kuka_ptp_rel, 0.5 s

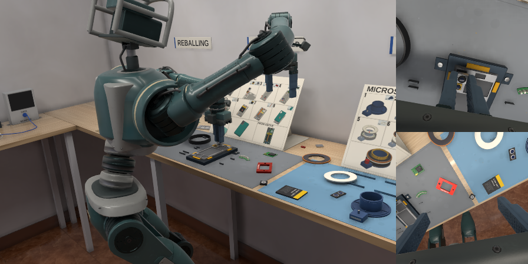R joints 127 38 -105 93 -61 98 -127, 448 -181 1114, 0 0 -100, 0 -100 0, 110. L joints 85 46 -93 117 -96 85 89, 394 163 867, 0 0 -100, 30 -95 0, 16. Torso joints 345. Base. Camera -275 -1151 1380, 38 87 -31, 90 -42 -8

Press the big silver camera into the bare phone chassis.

L: PTP_REL {A1 -1.18, A2 0.31, A3 -0.33, A4 -1.07, A5 0.22, A6 -0.80, A7 -1.45}
L: GRIP(0.0)
